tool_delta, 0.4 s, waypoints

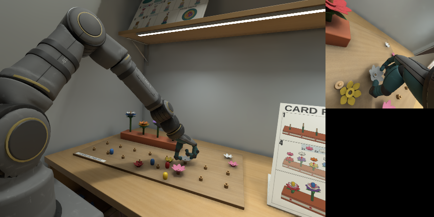R 102 288 590, 0 100 0, 97 0 24, 19, tips 14 17 91, 14 60 92, 5 37 58. Base. Camera 314, 1 16 99, 100 -5 0

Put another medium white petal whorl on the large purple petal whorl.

R533491436500500489496t500501499i501496499m500500501 B500500500
